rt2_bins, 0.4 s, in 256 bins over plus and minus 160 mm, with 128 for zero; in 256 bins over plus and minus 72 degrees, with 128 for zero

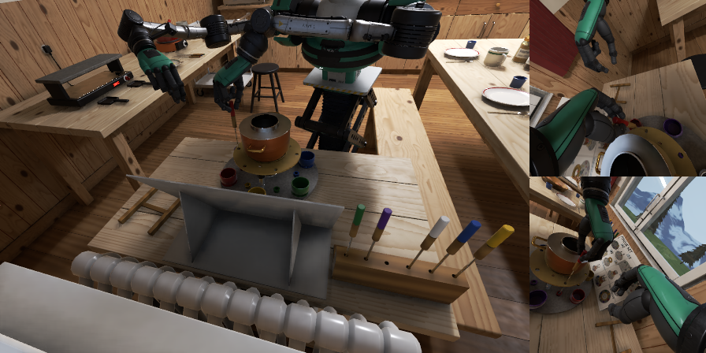R 657 -229 994, 6 24 -97, 26 93 25, 22, tips 15 28 124, 23 65 126, 6 65 125, -10 41 66, -22 39 59. L 572 -104 959, 1 -1 -100, -76 64 -2, 6, tips 15 -36 124, 23 -56 125, 6 -57 126, -10 -41 63, -21 -40 57. Base. Camera 1034 368 1261, -58 -47 -67, -58 81 -7

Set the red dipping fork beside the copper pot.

0 128 128 128 128 128 128 197 128 128 128 128 128 128 128 128 128 128 128 128 128 128 128 128 130 124 128 128 128 255 128 128 128 128 128 128 128 128 128 128 128 128 128 128 128 128 128 128
